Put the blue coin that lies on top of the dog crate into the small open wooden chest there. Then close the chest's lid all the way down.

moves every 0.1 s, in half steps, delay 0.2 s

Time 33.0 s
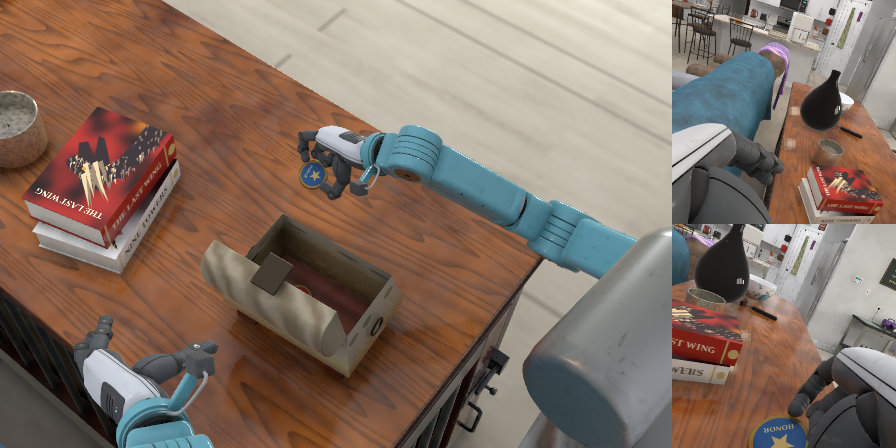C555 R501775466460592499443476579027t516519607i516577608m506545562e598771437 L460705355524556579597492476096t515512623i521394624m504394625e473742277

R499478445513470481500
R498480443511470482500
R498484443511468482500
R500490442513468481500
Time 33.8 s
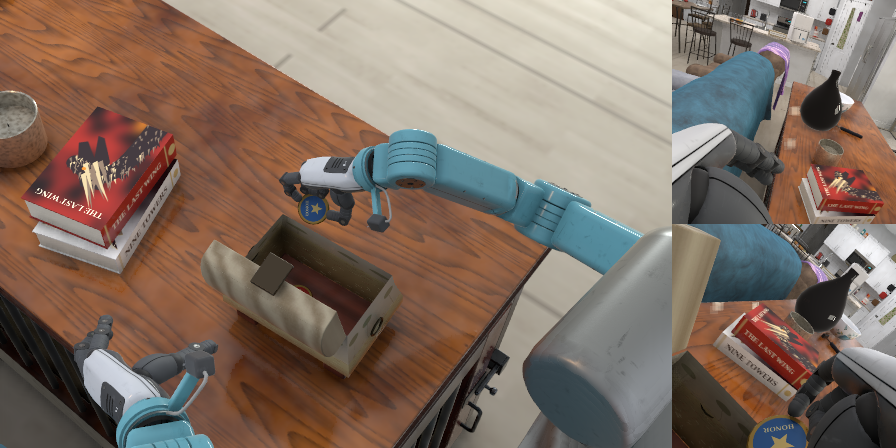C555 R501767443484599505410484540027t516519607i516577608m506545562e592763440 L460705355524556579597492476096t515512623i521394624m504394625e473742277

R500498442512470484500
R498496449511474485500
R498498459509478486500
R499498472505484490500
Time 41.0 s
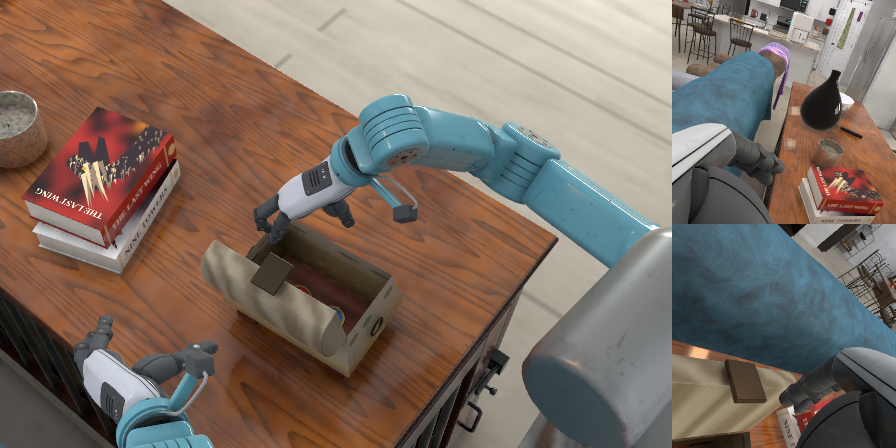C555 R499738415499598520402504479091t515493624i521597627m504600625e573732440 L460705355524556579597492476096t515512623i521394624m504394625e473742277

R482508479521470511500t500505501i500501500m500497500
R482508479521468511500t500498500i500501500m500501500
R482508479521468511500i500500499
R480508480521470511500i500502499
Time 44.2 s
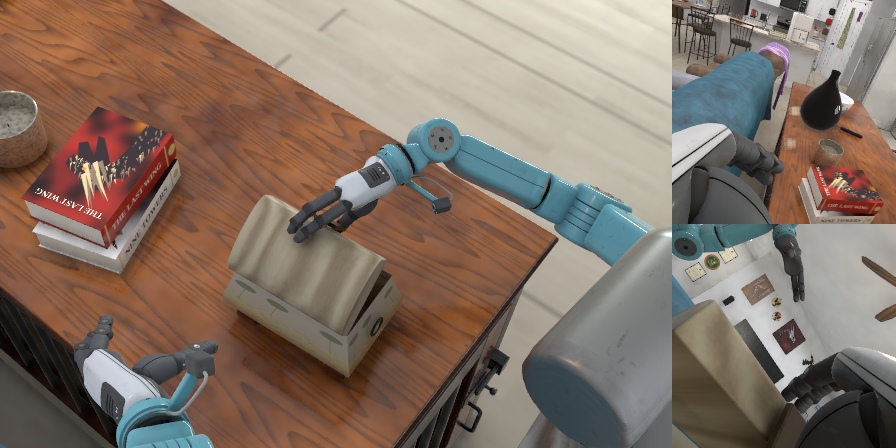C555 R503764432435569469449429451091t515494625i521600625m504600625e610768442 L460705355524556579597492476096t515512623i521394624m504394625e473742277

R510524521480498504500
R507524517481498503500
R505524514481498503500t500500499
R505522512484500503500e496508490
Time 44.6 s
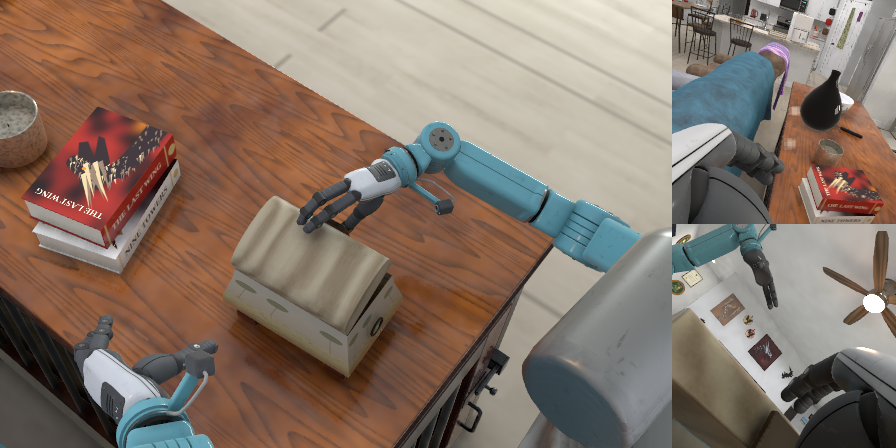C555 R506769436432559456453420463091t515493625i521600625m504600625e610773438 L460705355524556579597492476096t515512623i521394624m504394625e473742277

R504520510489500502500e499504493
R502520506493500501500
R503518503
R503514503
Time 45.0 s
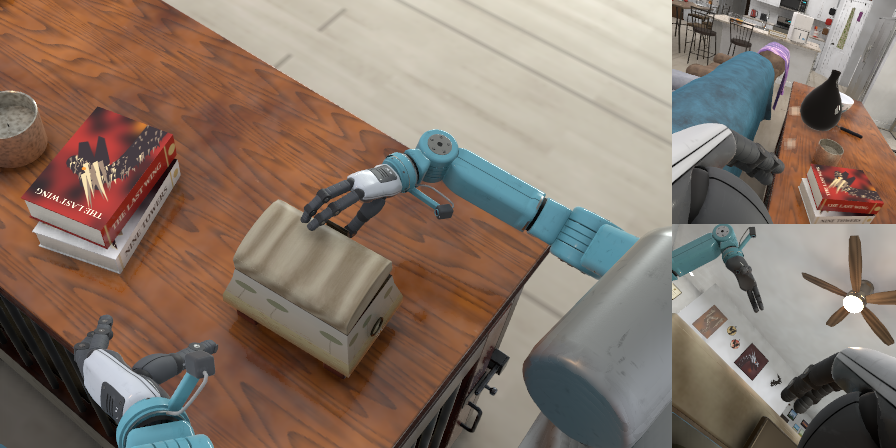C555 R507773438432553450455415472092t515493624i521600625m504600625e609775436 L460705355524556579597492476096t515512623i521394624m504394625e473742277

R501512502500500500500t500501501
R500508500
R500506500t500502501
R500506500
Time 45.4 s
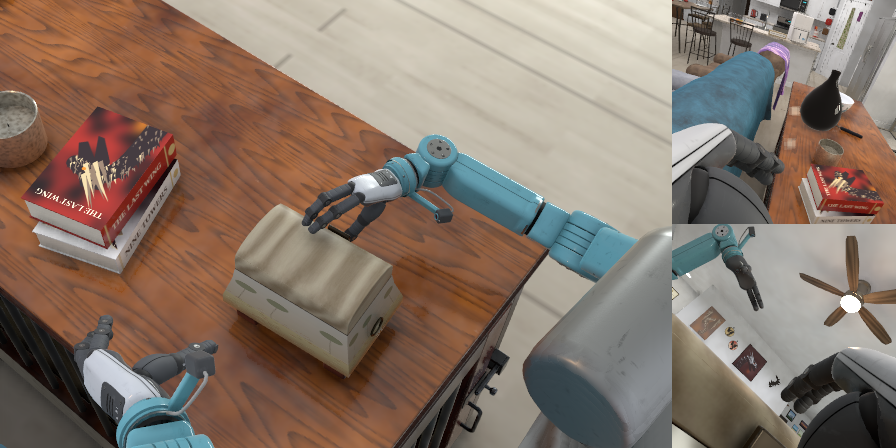C555 R507776439431552449455415473092t515492624i521600625m504600625e608776435 L460705355524556579597492476096t515512623i521394624m504394625e473742277

R500506500
R501506502
hold
R500504503
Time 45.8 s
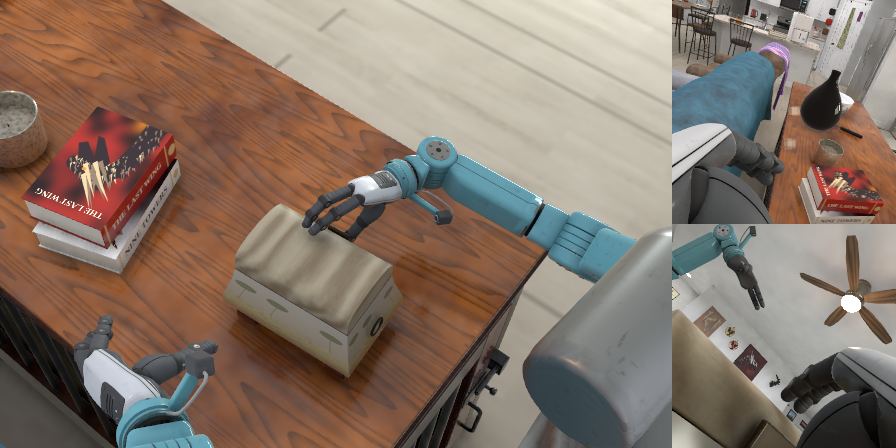C555 R507777439431552449455415472091t515494625i521600625m504600625e608777435 L460705355524556579597492476096t515512623i521394624m504394625e473742277

R498504501t500499500
R500506500
hold
R501504502
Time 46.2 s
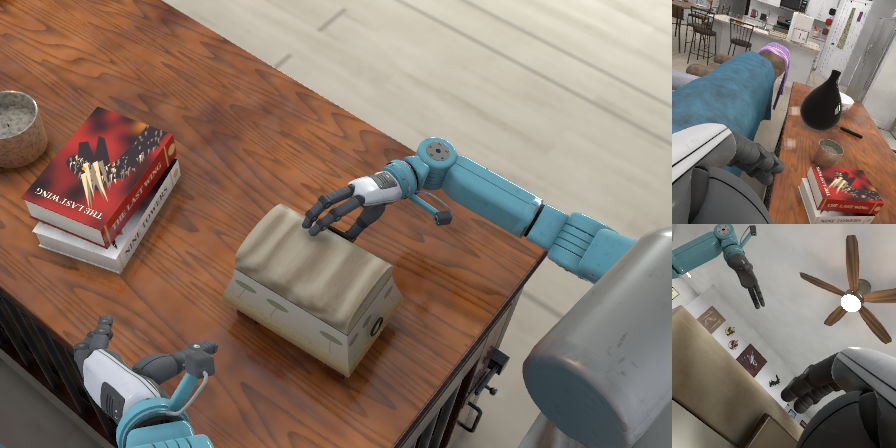C555 R507778439431552450455415473091t515494625i521600625m504600625e608777434 L460705355524556579597492476096t515512623i521394624m504394625e473742277

hold
R500500500
hold
hold
R513500518t500495498i500505499m500506500
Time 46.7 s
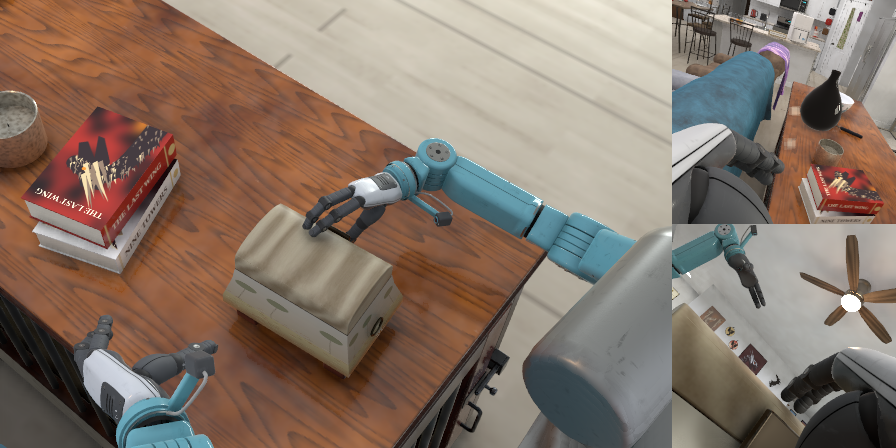C555 R507779439431552449455415473092t515493625i521600625m504600625e608777434 L460705355524556579597492476096t515512623i521394624m504394625e473742277

R529500536
R542488545i500505499
R548476543
R553464539m500501500
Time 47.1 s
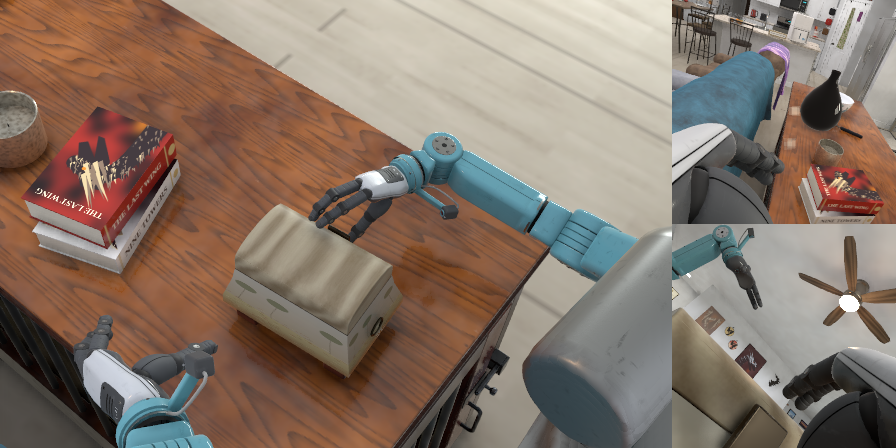C555 R511778444431552449455415473096t515489623i521604624m504605625e609776435 L460705355524556579597492476096t515512623i521394624m504394625e473742277

R552458535e538478522
R541464525e530480519
R527476516e519488513
R512488508
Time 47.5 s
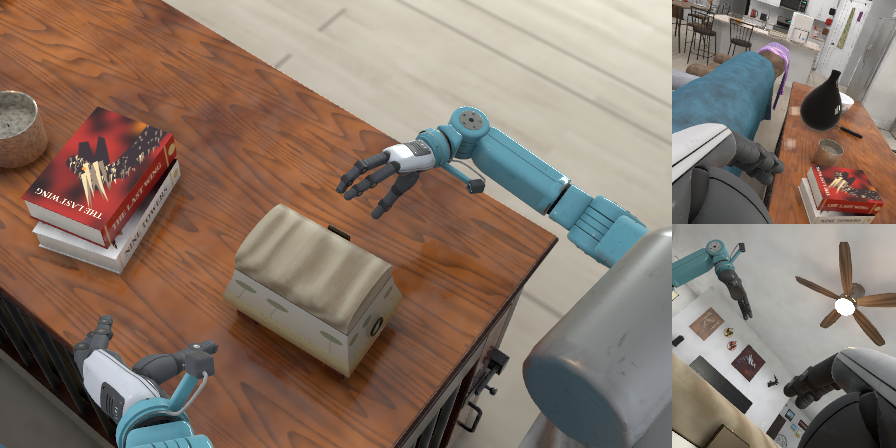C555 R522771452431553450455415473096t515488623i521606624m504606625e616773439 L460705355524556579597492476096t515512623i521394624m504394625e473742277

hold
R501498502
hold
R500500500
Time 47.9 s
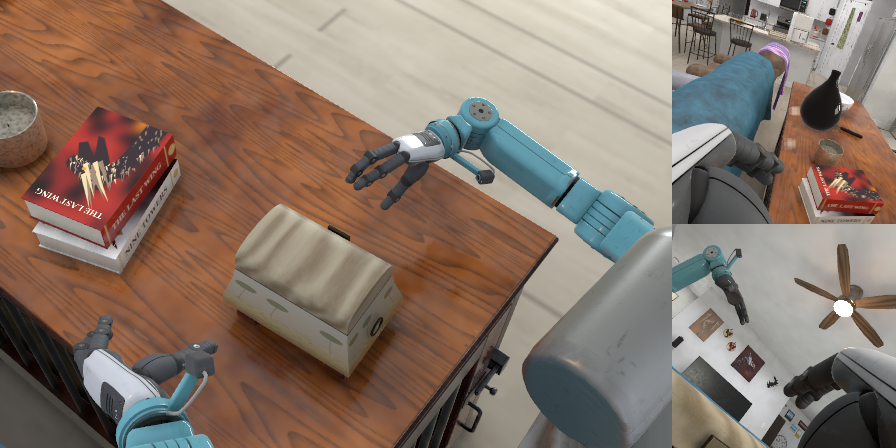C555 R524768453431552450455415473096t515488623i521606624m504606625e619771441 L460705355524556579597492476096t515512623i521394624m504394625e473742277

hold
hold
hold
hold
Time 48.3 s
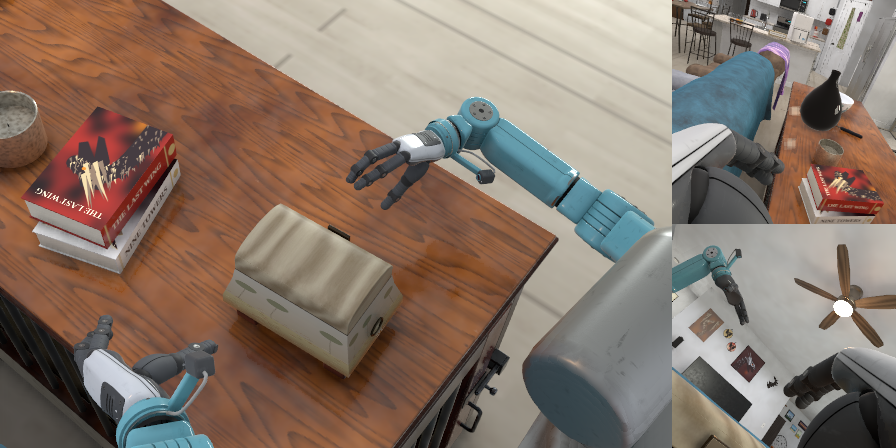C555 R524768453431552449455415473096t515488623i521606624m504606625e619771441 L460705355524556579597492476096t515512623i521394624m504394625e473742277

hold
hold
hold
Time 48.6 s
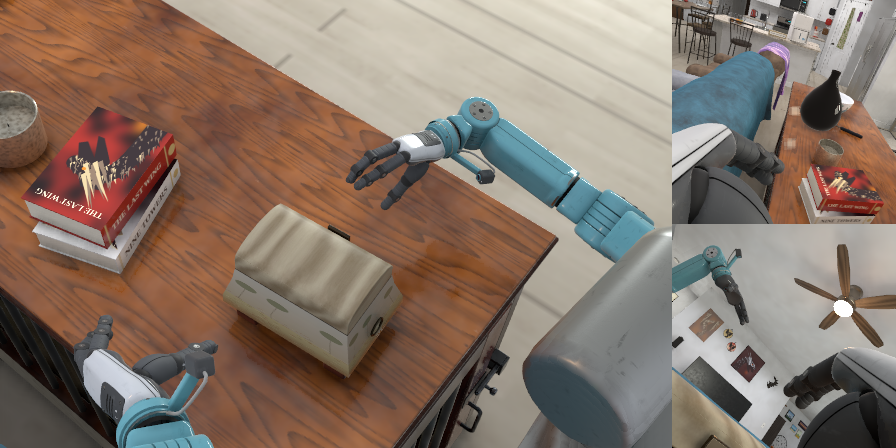C555 R524768453431552449455415473096t515488623i521606624m504606625e619771441 L460705355524556579597492476096t515512623i521394624m504394625e473742277

hold
hold
hold
hold
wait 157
done
